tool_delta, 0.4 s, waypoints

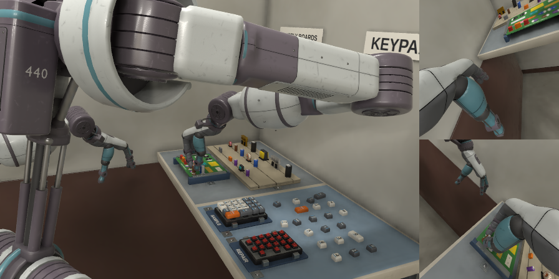R -44 465 1124, -4 100 3, -63 -4 78, 0, tips 22 44 153, 24 71 155, 9 55 79. L -332 542 1227, 1 100 5, -57 5 -82, 119, tips 21 14 152, 30 -130 154, 6 -130 154. Base. Camera 528, 1 32 95, 100 -2 0

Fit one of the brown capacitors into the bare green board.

R500500502t501510497i502491497m500500500 Li500500500m500500500
